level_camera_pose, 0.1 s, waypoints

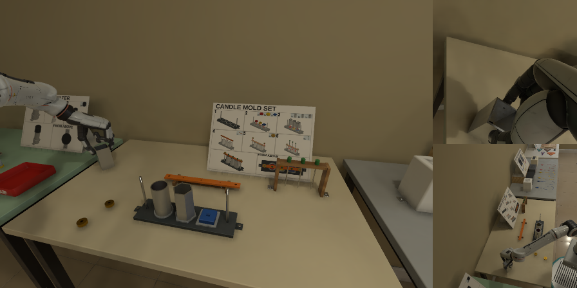R -514 400 784, 0 100 0, 76 0 65, 28, tips 21 31 176, 22 98 178, 9 61 98, -14 57 87, -30 57 78. Base. Camera 495, -1 44 90, 100 2 0
R371600446500600500576500565028t500500500i500500500m500500500r500500500l500500500 B500500500

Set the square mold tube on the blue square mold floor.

R371600446500600500576500565013t503534491i505466489m500500497r500501497l501500500 B500499500
